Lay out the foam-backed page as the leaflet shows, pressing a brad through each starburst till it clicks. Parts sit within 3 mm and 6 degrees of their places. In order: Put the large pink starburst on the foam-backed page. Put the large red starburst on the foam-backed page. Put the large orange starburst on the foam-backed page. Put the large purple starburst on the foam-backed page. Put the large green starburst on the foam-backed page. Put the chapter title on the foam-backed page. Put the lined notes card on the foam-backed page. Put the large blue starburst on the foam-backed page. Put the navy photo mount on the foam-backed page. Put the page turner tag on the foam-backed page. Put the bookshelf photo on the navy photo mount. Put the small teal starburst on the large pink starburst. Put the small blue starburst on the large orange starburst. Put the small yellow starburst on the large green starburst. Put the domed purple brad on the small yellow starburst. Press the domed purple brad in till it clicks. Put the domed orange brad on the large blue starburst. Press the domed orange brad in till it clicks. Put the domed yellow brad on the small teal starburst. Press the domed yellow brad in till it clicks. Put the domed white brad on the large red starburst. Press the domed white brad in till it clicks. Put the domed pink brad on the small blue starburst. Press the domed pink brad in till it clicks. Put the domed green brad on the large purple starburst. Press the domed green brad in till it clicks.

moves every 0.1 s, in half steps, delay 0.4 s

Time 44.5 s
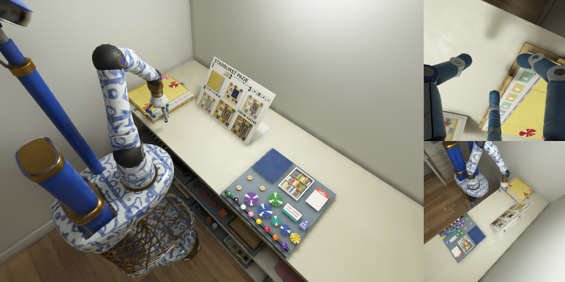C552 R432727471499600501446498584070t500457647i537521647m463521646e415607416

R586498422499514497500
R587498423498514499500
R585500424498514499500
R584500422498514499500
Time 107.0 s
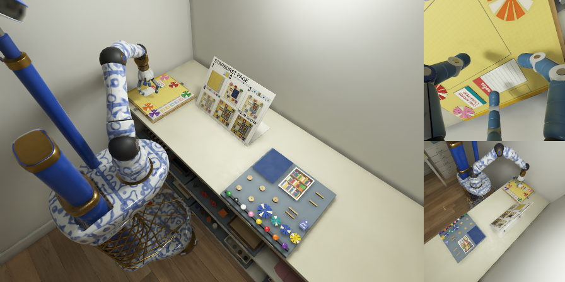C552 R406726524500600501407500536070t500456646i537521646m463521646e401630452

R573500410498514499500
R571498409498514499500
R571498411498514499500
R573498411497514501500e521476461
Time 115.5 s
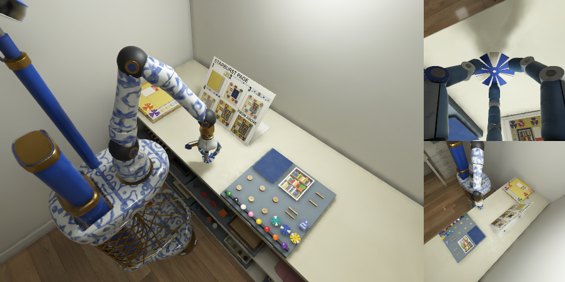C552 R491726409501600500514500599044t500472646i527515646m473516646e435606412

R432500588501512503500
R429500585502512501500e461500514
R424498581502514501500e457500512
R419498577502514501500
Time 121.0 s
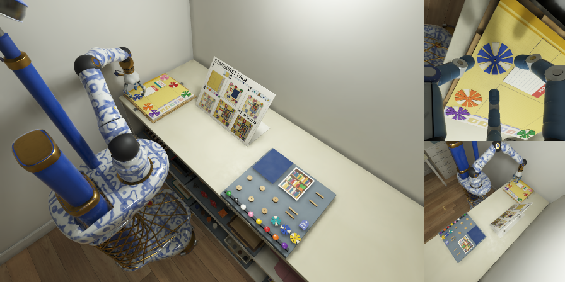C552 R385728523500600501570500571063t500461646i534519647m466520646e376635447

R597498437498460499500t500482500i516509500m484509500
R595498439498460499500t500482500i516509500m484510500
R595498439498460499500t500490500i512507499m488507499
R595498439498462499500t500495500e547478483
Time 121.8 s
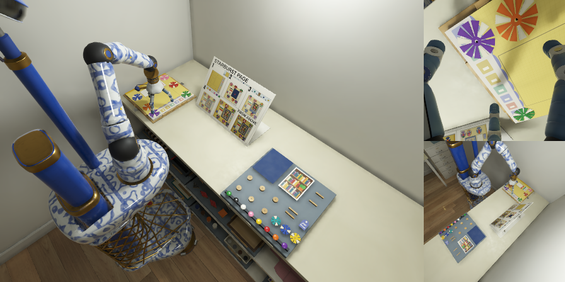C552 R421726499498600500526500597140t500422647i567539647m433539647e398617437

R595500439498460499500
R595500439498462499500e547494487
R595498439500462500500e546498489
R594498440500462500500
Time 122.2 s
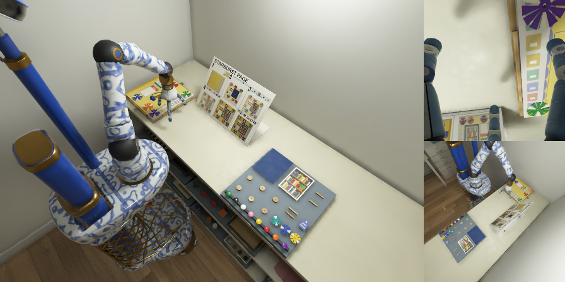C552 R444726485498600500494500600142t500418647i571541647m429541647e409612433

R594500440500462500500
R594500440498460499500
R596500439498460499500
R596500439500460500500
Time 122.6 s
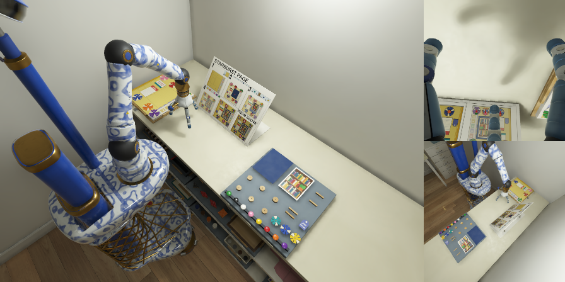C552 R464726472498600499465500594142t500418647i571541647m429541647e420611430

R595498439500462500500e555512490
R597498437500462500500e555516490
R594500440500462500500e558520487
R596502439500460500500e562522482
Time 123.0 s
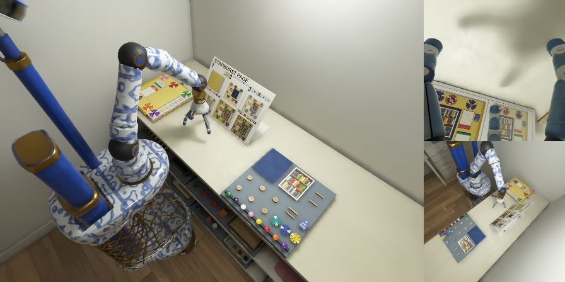C552 R484726459498600498440500580142t500418647i571541647m429541647e432612427

R595500439500460500500e563524480
R591500443500464500500e559524479
R580500450501468498500e552524480
R561500460501474498500
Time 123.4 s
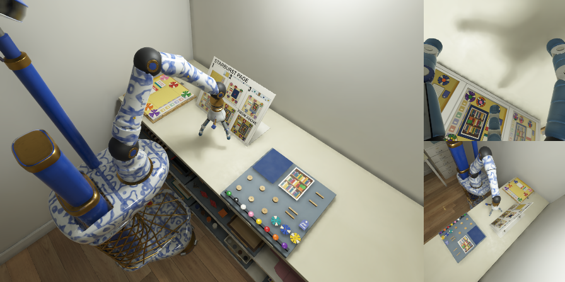C552 R504726446497600498420499560142t500418647i571541647m429541647e445616425

R542500473501482498500
R523498485
R508500495500498500500
hold
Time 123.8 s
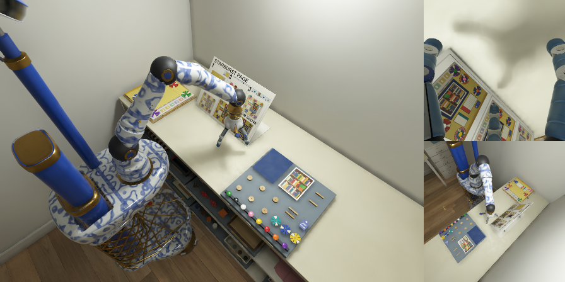C552 R521726435497600497408498539142t500418647i571541647m429541647e458621420

hold
hold
B500494500
B500484500
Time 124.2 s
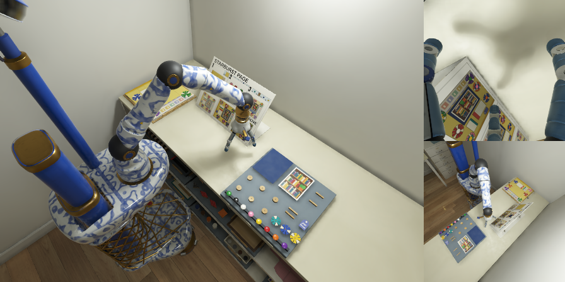C552 R529726430498600498404498528142t500418647i571541647m429541647e462623418

B499472499
B499463499
B499455499
B499449499
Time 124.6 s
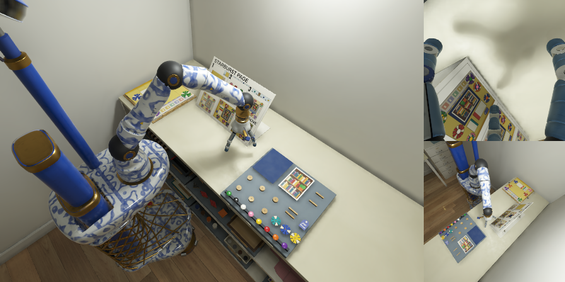C552 R530726429498600497404499528142t500418647i571541647m429541647e462623418

B498448499
B498447499
B499451498
B499457499
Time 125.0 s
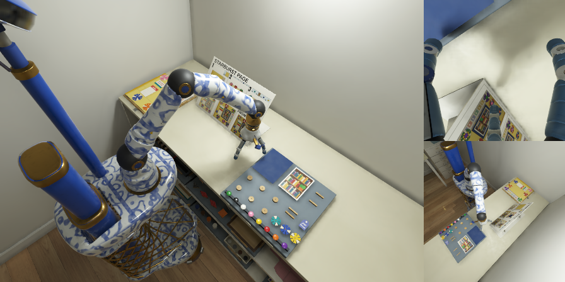C552 R542726416498600497404499529142t500418647i571541647m429541647e472623407

B499465499
R497498501 B499476500
B500488500
hold
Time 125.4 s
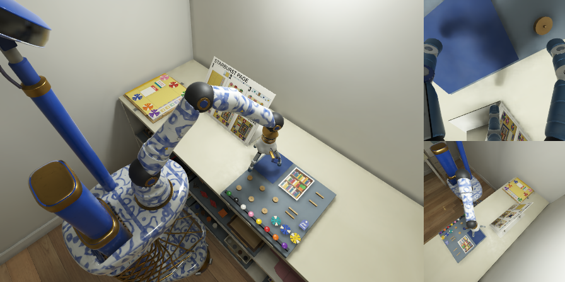C552 R557726399498600498404498529142t500418647i571541647m429541647e487623391

hold
hold
R501514498
R503528497
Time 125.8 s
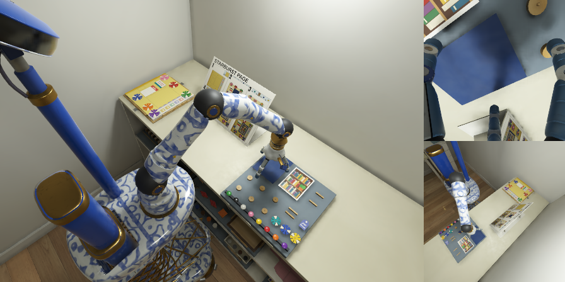C552 R562726393498600498404498529142t500418647i571541647m429541647e494623383

R503534497
R501532496
R501524498
R501518498
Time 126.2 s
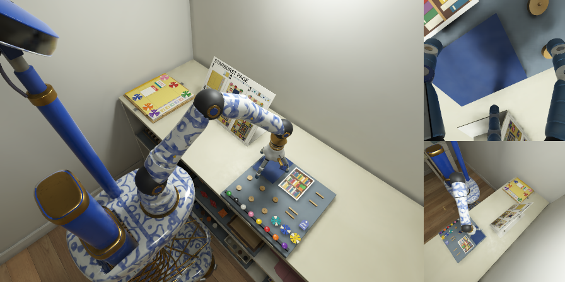C552 R562728393498600498404498529142t500418647i571541647m429541647e495624383

hold
hold
hold
R500502500499500502500t500503500i497498500m503498500
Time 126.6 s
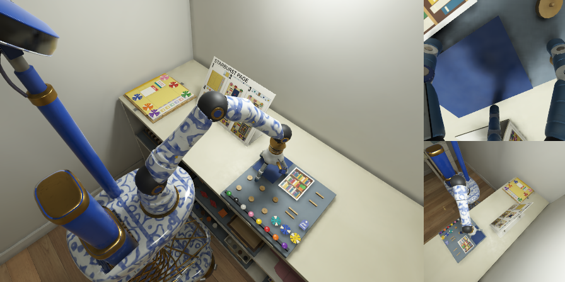C552 R563734393497600497404498529142t500418647i571541647m429541647e497626383

Rt500505500i496497500m505497500
Ri496497500
Rt500505500i496498500m505497500
Rt500505501m505497501
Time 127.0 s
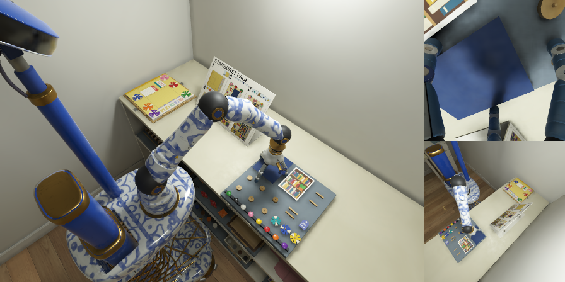C552 R563735393498600498404498529142t500418647i571541647m429541647e498627383

Rt500502501i497499501
Rt500503502i497498502m505496503
R500498500t500505501i496498501m507496502
R500498500t500505501m506496502
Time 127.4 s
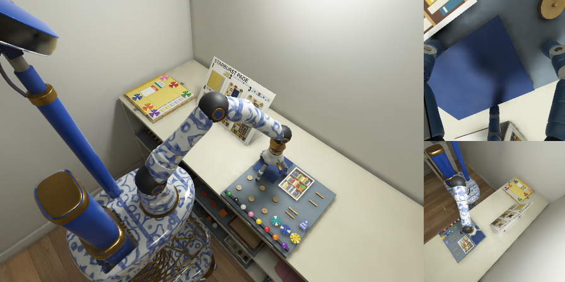C552 R563735393497600498404498529139t500421646i565537647m432539646e498627383

hold
hold
Rm503494501
hold
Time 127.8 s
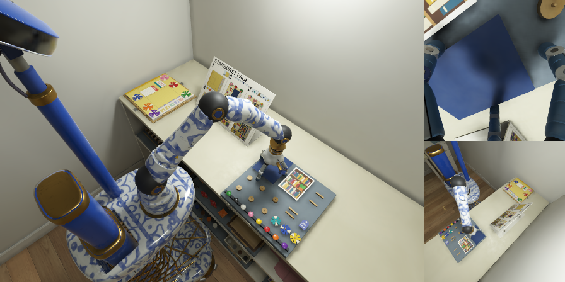C552 R563735393497600498404498529134t500422647i561535648m434539647e498627383

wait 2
R500494500
R500488500
R500482500
R497476501
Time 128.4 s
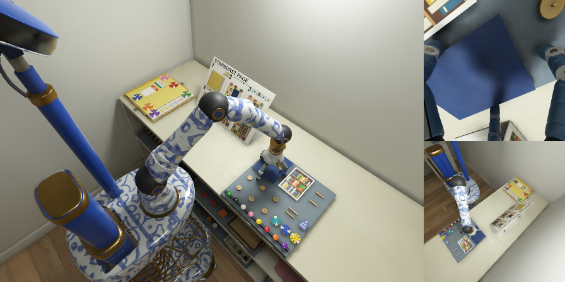C552 R563735393497600497404498529133t500422646i560535648m434539646e498627383

R489468502
R472462507
R441472517
R411486529
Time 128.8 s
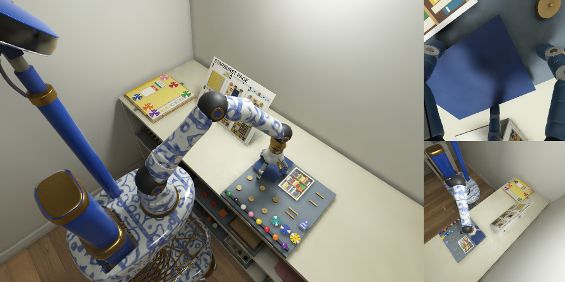C552 R563733393497600497404498529133t500422646i560535648m434539646e497626383

R397494539e433460508
R397496544e433464510
R398498548
R398500552
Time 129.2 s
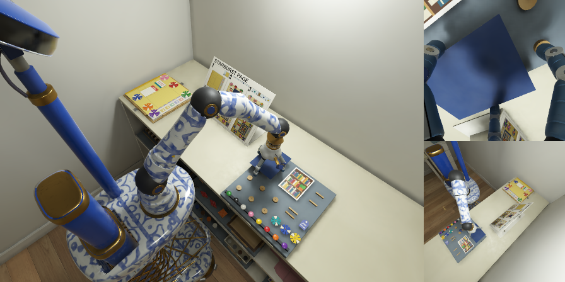C552 R556726395497600498404498529133t500422646i560535648m434539646e491620382

R402500554
R403500556
R405500561
R407500564
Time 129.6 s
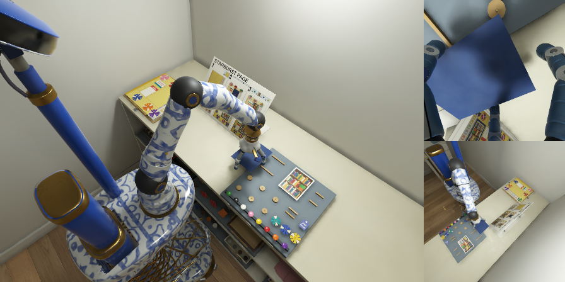C552 R535725404498600498404499529133t500422646i560535648m434539646e477612383

R408500567502498501500
R412498568
R415500571e462502522
R416500574
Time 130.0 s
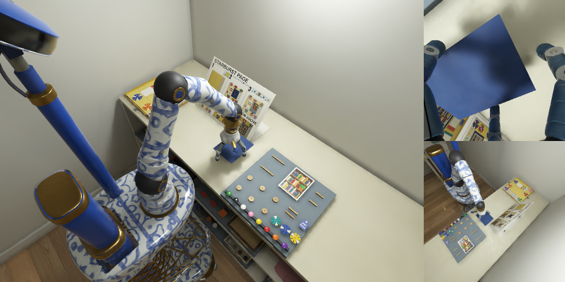C552 R514726416498600497404498529133t500422646i560535648m434539646e466608384

R417502576
R421500578
R422500580
R422500580
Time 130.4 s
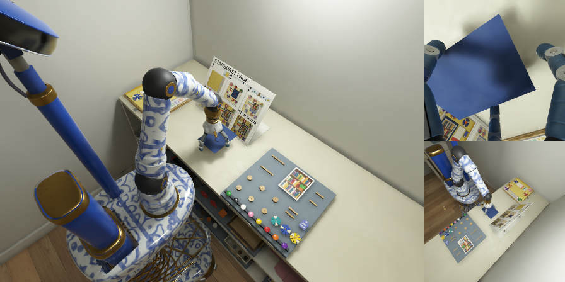C552 R497726428498600498404499529133t500422646i560535648m434539646e458607387

R424502581
R426502582e467526543
R427502584
R427500584
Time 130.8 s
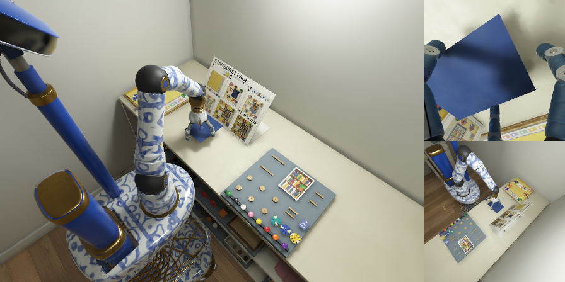C552 R478726447498600497404499529133t500422646i560535648m434539646e451610393

R427500584
R429500585
R434502582
R444502573
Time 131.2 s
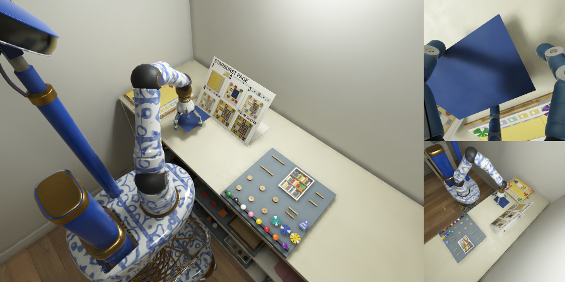C552 R462726464498600497404499529133t500422646i560535648m434539646e445616403

R456500556
R470500540
R486500521
hold
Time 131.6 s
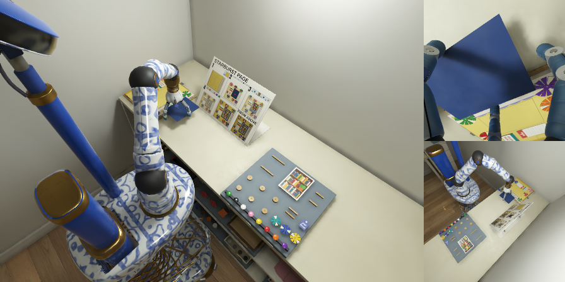C552 R446726482498600497404499528133t500422646i560535648m434539646e439625413

hold
hold
hold
B500505500
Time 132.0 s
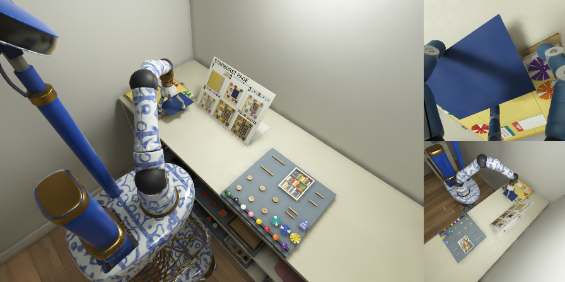C552 R440726491498600497404499528133t500422646i560535648m434539646e437631418

B500514500
B501524499
B501532499
B501538499
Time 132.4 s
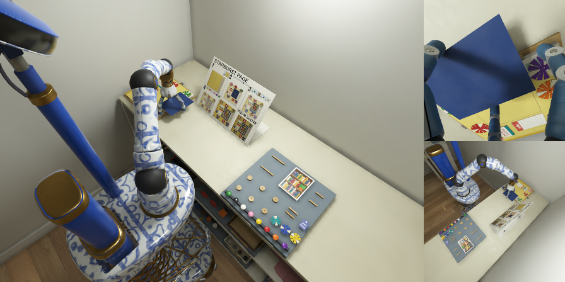C552 R439726491498600498404498528133t500422646i560535648m434539646e437631418

B501542500
B501544500
B501542499
B501539499
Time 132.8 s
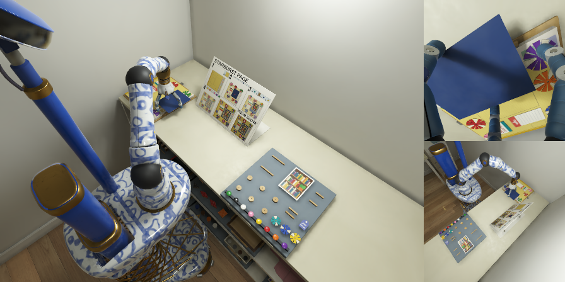C552 R434726498498600498404498528133t500422646i560535648m434539646e431631425

B501532500
B501524500
B501514499
hold
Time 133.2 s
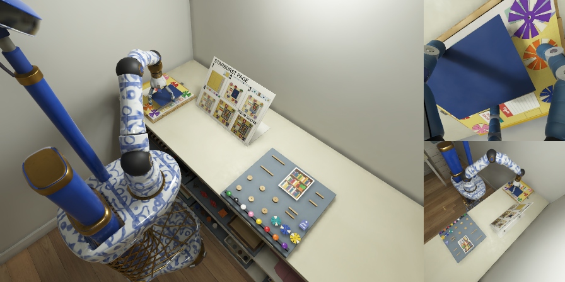C552 R422726511498600498404498529133t500422646i560535648m434539646e419631438

hold
hold
hold
R501514498
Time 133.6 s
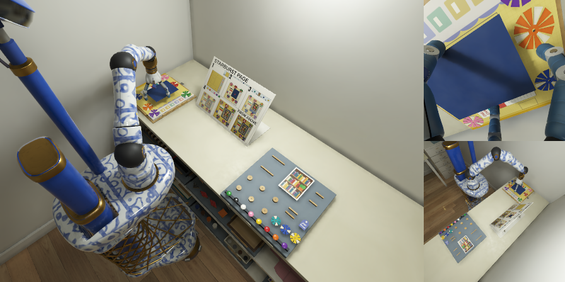C552 R415726519498600498404498529133t500422646i560535648m434539646e412631446

R501528496500502500500
R503534499
R503530499
R501524498
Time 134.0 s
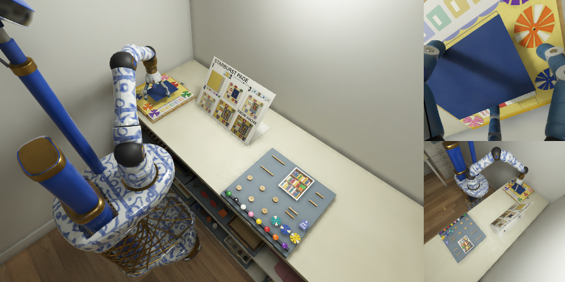C552 R415726519498600498404498529133t500422646i560535648m434539646e412631446

R501518498
R500510500
Rt501503501m503495502
Rt500501500m501498500
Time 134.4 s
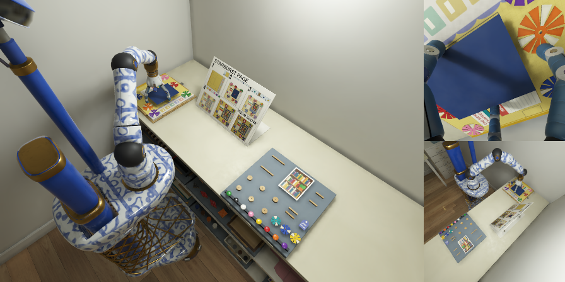C552 R416733519498600498404498530133t500422646i560535648m434539646e412633448

Rt500499500m499500500
Rt500499500i501501500m499501500
Rt500498500i502501500m498501500
Rt500498500i503502500m498501500
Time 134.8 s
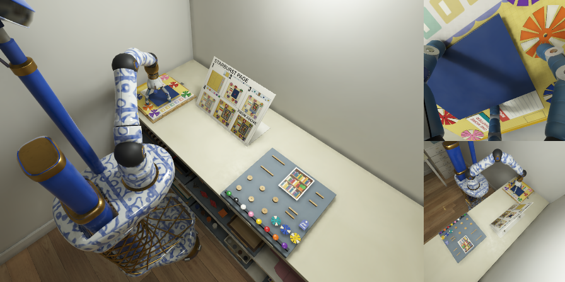C552 R416735519498600498405498530134t500422646i560535648m434539646e412634449

Rt500496500i507504500m496502500
Ri507504499
Rt500499500i506503499m499500501
hold
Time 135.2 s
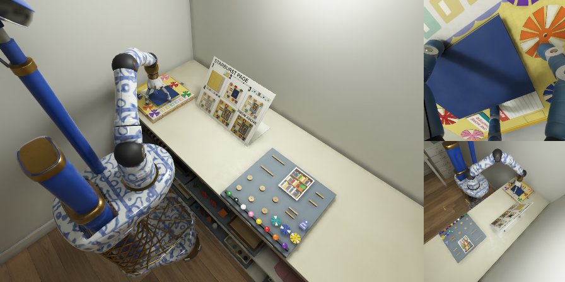C552 R416735519498600498405498530137t500420646i561536648m432540646e412634449

hold
Ri502501499
hold
hold
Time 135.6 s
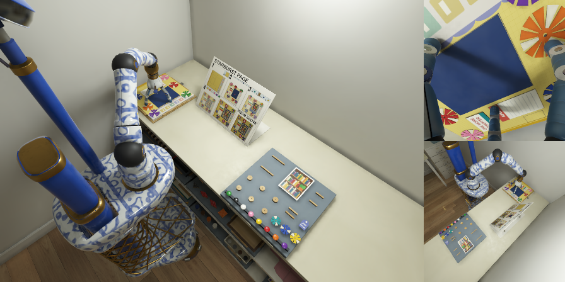C552 R416735519498600498405498530142t500417646i569540647m428542646e412634449

R500494500t500501501
R500488500
R500482500
R503476499
R507466492500502500500
R518460479500504500500t500502499i497498500m503498500
R542472456500510500500t500508499i492495500m507495500
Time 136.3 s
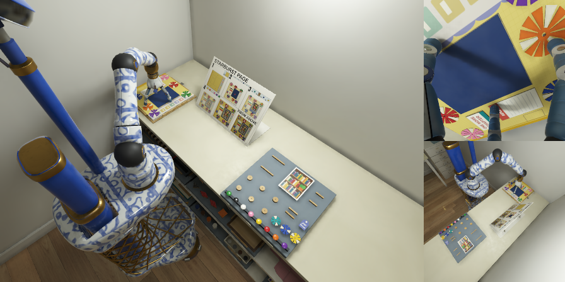C552 R416734519498600498405498530142t500418646i571541646m429541647e412634448

R565488432498514499500t500511500i489494500m510494500
R574498420498516499500t500511500i490494500m510494500
R577498417498516499500t500508500i490494500m510495500e523458455
R575498417498516499500t500506500i490494500m510495500e520462456
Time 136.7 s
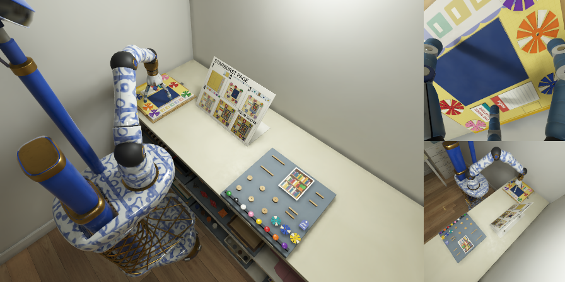C552 R417729518498600498405498530142t500418647i571541646m429541647e413630445

R577498417498516499500t500505500i489494500m510494500e524466458
R579498416498516499500t500506500i489494500m510494500e525470460
R579500416498516499500t500507500i489494500m510494500
R577500417499516497500t500508500i490494500m510494500
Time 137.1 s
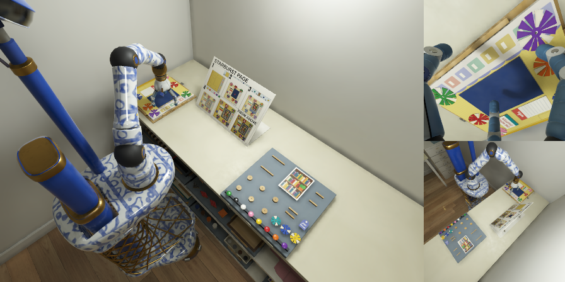C552 R432726501497600499409498541119t500432647i558533647m442534647e419620436

R576500419499516497500t500509500i490494500m510494500
R576498419498516499500t500509500i490494500m510494500
R577498417498516499500t500509500i490494500m510494500
R577500417498516499500t500509500i490494500m511494500
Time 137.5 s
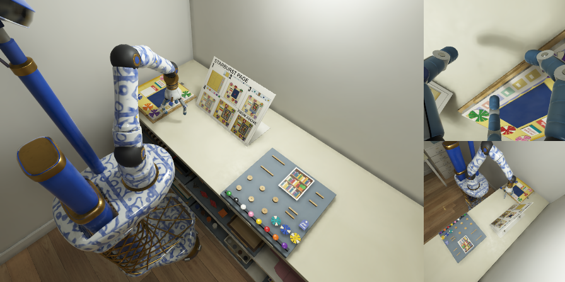C552 R446726486497600499414498551098t500438647i546527647m452528647e424613427

R576500419498516499500t500512500i490495500m511494500
R576500419498516499500t500512500i496497500m505497500
R576500419499516497500t500512500i496498500m504497500e521496482
R577500417499516497500t500509500i499499500m501499500
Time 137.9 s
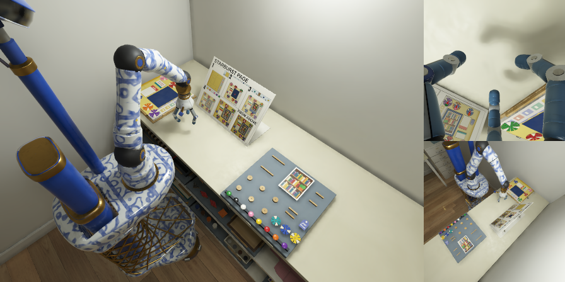C552 R463726469498600499421499561073t500449647i535520647m464521647e430609419

R577500417499516497500t500502499i494496498m507496498
R579500416498516499500t500502500i499500500m501499500
R577500417498516499500i499500500m501499500
R575500421499516497500t500505499i498499499m503499499
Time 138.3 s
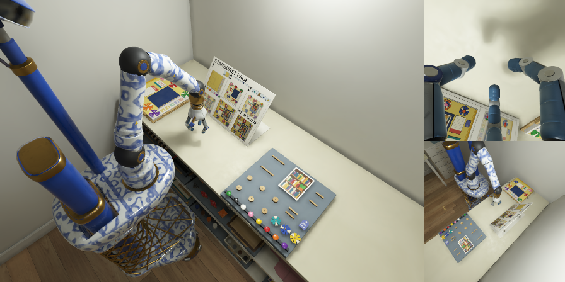C552 R481726449498600499429499571048t500464647i526515647m474515647e436607413

R576500419499516497500t500502500i501501500m499501500
R577500417498516499500i499499500m501500500e543516492
R577500417500516500500t500502499i498498499m502499499e547518494
R577500417501518498500t500501500i500500501m499500500
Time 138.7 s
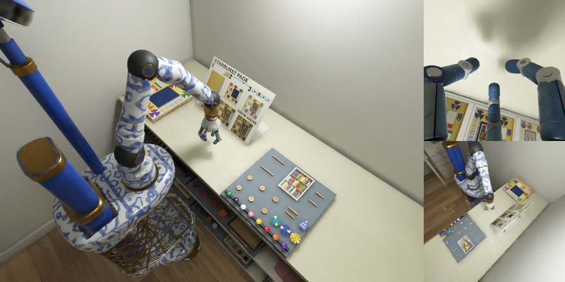C552 R496726433498600499437499577040t500468646i522513646m478513646e444608410

R579500418499518497500i502501501m498501501
R579502418499516497500t500500501m497502501
R576502419501516498500
R577500417501516498500
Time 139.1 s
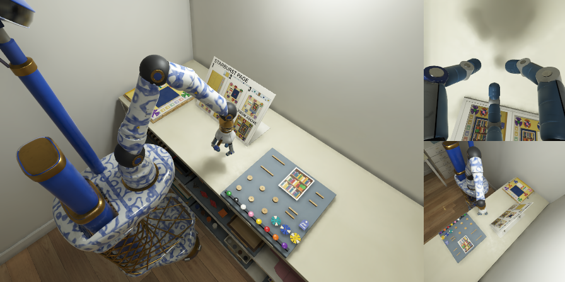C552 R514726414498600500447499585037t500471646i522513646m478513646e453611407

R577500417499516497500e557538478
R579500418499516497500e558544476
R576500419501516498500e558546470
R571500421501516498500
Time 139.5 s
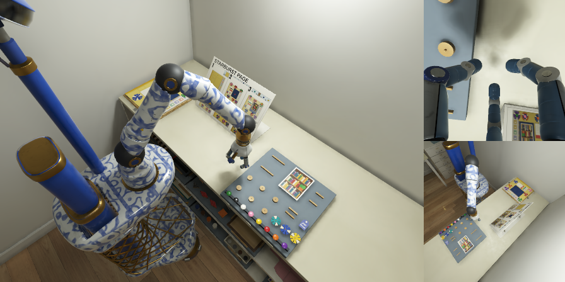C552 R530727397499600500458499591039t500472647i523513647m476514647e466617403

R564500430501514498500
R551502448501512498500
R536502464499508497500
R517500483499504497500
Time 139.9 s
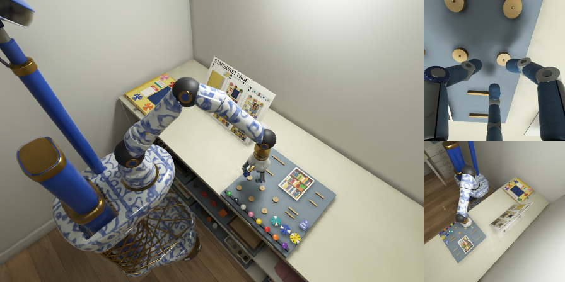C552 R545726381499600500467500595039t500472647i523513647m476514647e478626397

R505498493
hold
hold
hold
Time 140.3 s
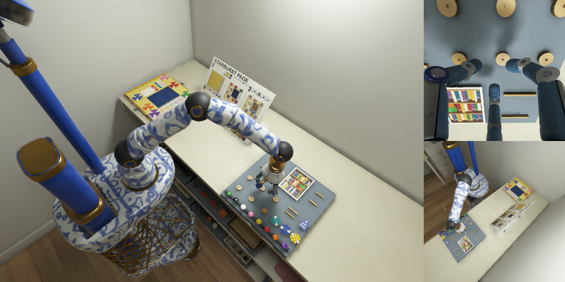C552 R558727368499600500477499597039t500472647i523513647m476514647e486634391

B500495500
B500486500
B499475500
B499466500
